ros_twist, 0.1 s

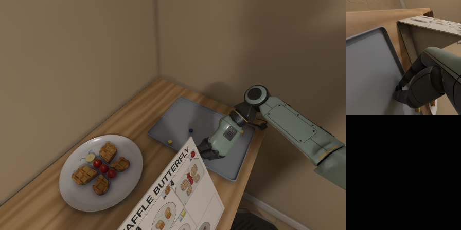R 437 104 24, 44 29 -85, -55 84 0, 2, tips 19 41 149, 21 72 151, 8 53 89, -13 49 80. Base. Camera 217 390 593, 57 -36 -74, -52 -85 2

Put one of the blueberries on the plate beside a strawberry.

twist: {linear: {x: 0.001, y: 0.002, z: 0.089}, angular: {x: 0.00, y: 0.00, z: 0.00}}
gripper: {position: 0.000}
thumb: {thumb_x: 0.000, thumb_y: 0.000, thumb_z: 0.000}
index: {index_x: 0.000, index_y: 0.000, index_z: 0.000}
middle: {middle_x: 0.000, middle_y: 0.001, middle_z: -0.010}
ring: {ring_x: 0.000, ring_y: 0.000, ring_z: 0.000}
cmd_vel: {linear: {x: 0.000, y: 0.000}, angular: {z: 0.00}}
